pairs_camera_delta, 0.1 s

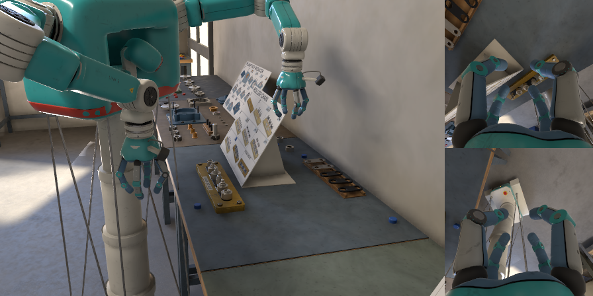R -177 91 919, 0 94 34, -100 -2 4, 44, tips 0 -29 123, 29 0 123, 0 29 123, -29 0 123. L 202 -107 1238, 0 94 34, 25 33 -91, 47, tips 0 31 123, 31 0 123, 0 -30 123, -31 0 123. Base. Camera 597, -1 -94 -34

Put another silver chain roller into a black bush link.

R: position x=+0 y=+0 z=+0 thumb thumb_x=+0 thumb_y=+0 thumb_z=+0 index index_x=-1 index_y=+0 index_z=+0 middle middle_x=+0 middle_y=+0 middle_z=+0 ring ring_x=+0 ring_y=+0 ring_z=+0 | L: position x=+51 y=+20 z=-3 rotation rx=+0.2 ry=-12.1 rz=-4.8 grip=+1 thumb thumb_x=+0 thumb_y=+0 thumb_z=+0 index index_x=+0 index_y=+0 index_z=+0 middle middle_x=+0 middle_y=-1 middle_z=+0 ring ring_x=+0 ring_y=+0 ring_z=+0 | base forward=+0 left=+0 turn_left=+0.0
